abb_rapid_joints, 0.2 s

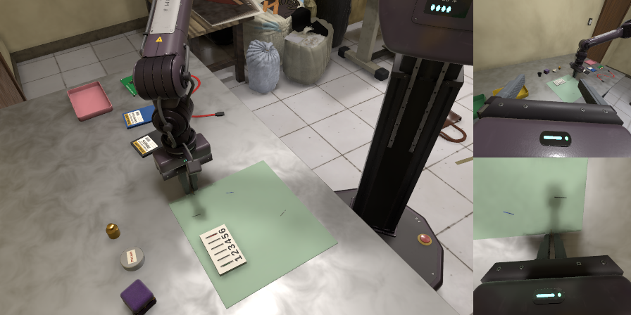R joints 75 80 -102 98 -64 -6 -126, 385 -443 12, 0 0 -100, 80 -61 0, 8. L joints 23 64 -21 118 -39 28 -117, 482 97 323, 25 -95 -18, -96 -26 2, 110. Torso joints 743. Camera 815 -111 624, -64 -31 -71, -39 92 -5
T_ROB_R: MoveAbsJ [75.5,80.5,-102.0,98.4,-64.0,-6.1,-125.9], vmax, fine, tool0;
T_ROB_R: g_MoveTo 8.4;
T_ROB_L: MoveAbsJ [23.4,63.7,-20.6,117.7,-39.4,28.1,-117.0], vmax, fine, tool0;
T_ROB_L: g_MoveTo 110.0;
Set_torso [742.9];

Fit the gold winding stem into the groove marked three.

T_ROB_R: MoveAbsJ [75.5,80.2,-101.9,98.3,-64.2,-6.0,-125.7], vmax, fine, tool0;
T_ROB_R: g_MoveTo 5.4;
